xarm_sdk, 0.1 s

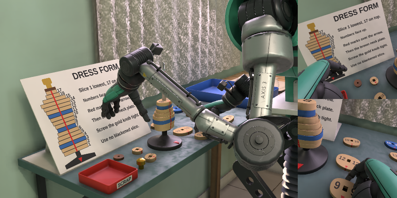R 333 -29 19, 7 39 -92, 98 -19 0, 27, tips 15 17 125, 15 75 126, 7 43 74, -10 40 66, -21 39 59. L 372 312 173, 1 -39 -92, -100 -1 0, 96, tips 15 12 123, 21 -106 124, 4 -106 125, -13 -107 122, -28 -104 102. Camera -295 1054 496, 60 -75 -27, -78 -62 -2
right.set_servo_cartesian([332.8, -28.9, 18.9, -179.8, -23.4, 78.9])
right.set_gripper_position(239)
right.move_thumb(15.5, 17.4, 124.7)
right.move_index(15.1, 75.4, 125.9)
right.move_middle(6.6, 43.4, 74.0)
right.move_ring(-9.8, 40.4, 66.1)
right.move_little(-21.3, 38.6, 59.1)
left.set_servo_cartesian([372.1, 312.1, 172.6, -179.9, -22.7, -89.5])
left.set_gripper_position(850)
left.move_thumb(15.1, 12.0, 123.1)
left.move_index(21.1, -105.7, 124.2)
left.move_middle(4.0, -106.2, 125.3)
left.move_ring(-12.5, -106.9, 121.5)
left.move_little(-28.1, -104.4, 102.2)

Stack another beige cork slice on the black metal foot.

right.set_servo_cartesian([336.2, -26.6, 53.5, -180.6, -22.7, 79.2])
right.set_gripper_position(99)
right.move_thumb(15.5, 29.4, 122.7)
right.move_index(16.1, 62.4, 122.9)
right.move_middle(6.6, 43.4, 71.0)
right.move_ring(-9.8, 40.4, 63.3)
right.move_little(-20.3, 38.6, 56.1)
left.set_servo_cartesian([372.2, 312.0, 173.0, -179.9, -22.7, -89.6])
